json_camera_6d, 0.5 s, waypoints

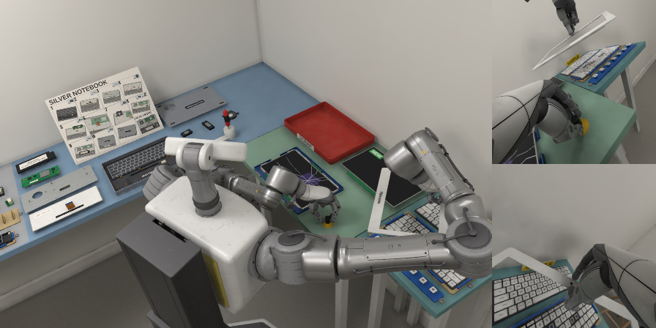R 586 116 1293, 30 67 68, 90 4 -43, 6, tips 17 35 123, 18 66 124, 7 49 68, -11 47 60. L 276 184 1483, 31 78 54, -95 31 10, 15, tips 16 -34 134, 25 -64 136, 6 -66 135, -11 -44 72. Camera 1177, -13 -74 -66
{"right": {"position": [0.586, 0.116, 1.293], "rotation": [0.314, -0.738, 0.597, 0.902, 0.035, -0.430], "gripper": 0.006, "thumb": [0.017, 0.035, 0.123], "index": [0.018, 0.066, 0.124], "middle": [0.007, 0.049, 0.068], "ring": [-0.011, 0.047, 0.060]}, "left": {"position": [0.276, 0.184, 1.483], "rotation": [0.090, 0.541, -0.836, -0.946, 0.308, 0.097], "gripper": 0.015, "thumb": [0.016, -0.034, 0.134], "index": [0.025, -0.064, 0.136], "middle": [0.006, -0.066, 0.135], "ring": [-0.011, -0.044, 0.072]}}

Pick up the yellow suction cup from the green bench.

{"right": {"position": [0.586, 0.116, 1.293], "rotation": [0.314, -0.738, 0.597, 0.902, 0.036, -0.429], "gripper": 0.000, "thumb": [0.018, 0.045, 0.119], "index": [0.020, 0.056, 0.120], "middle": [0.007, 0.048, 0.068], "ring": [-0.011, 0.047, 0.060]}, "left": {"position": [0.275, 0.182, 1.482], "rotation": [0.090, 0.541, -0.836, -0.946, 0.308, 0.097], "gripper": 0.000, "thumb": [0.016, -0.045, 0.131], "index": [0.024, -0.056, 0.134], "middle": [0.006, -0.060, 0.133], "ring": [-0.011, -0.044, 0.070]}}
